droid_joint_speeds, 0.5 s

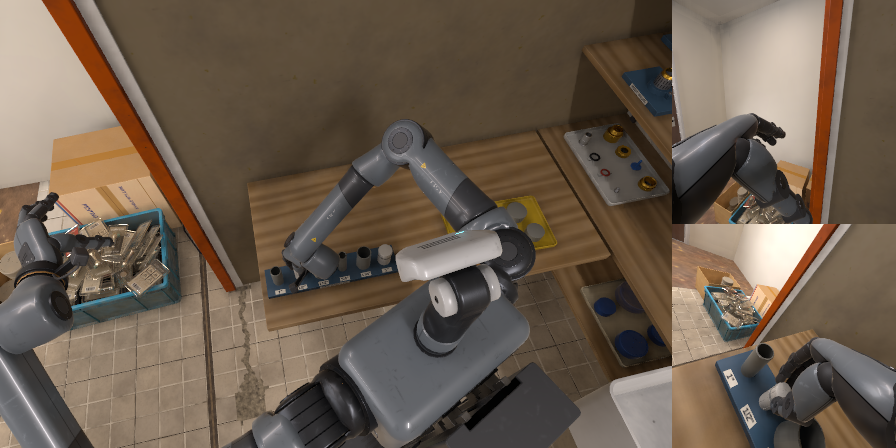R joints 96 28 -112 101 -133 57 -67, 479 24 80, 1 0 -100, 100 6 1, 19, tips 17 28 123, 25 62 124, 6 65 125, -13 40 60. L joints 8 81 29 97 -88 56 -143, 567 373 571, 51 -53 -67, -86 -37 -36, 96, tips 17 13 122, 29 -106 123, 6 -107 125, -18 -107 121. Torso joints 748. Camera -19 228 1208, 42 -29 -86, -59 -80 -2

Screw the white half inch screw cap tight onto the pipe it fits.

[-0.07, -0.11, 0.09, -0.13, 0.17, 0.33, 0.27, 0.97, 0.000, 0.014, -0.005, 0.000, -0.008, -0.001, 0.000, -0.006, -0.004, 0.000, 0.002, -0.004, 0.00, 0.00, 0.01, 0.00, 0.00, 0.00, 0.00, 0.00, 0.000, 0.000, 0.000, 0.000, 0.000, 0.000, 0.000, 0.000, 0.000, 0.000, 0.000, 0.000, 0.000]
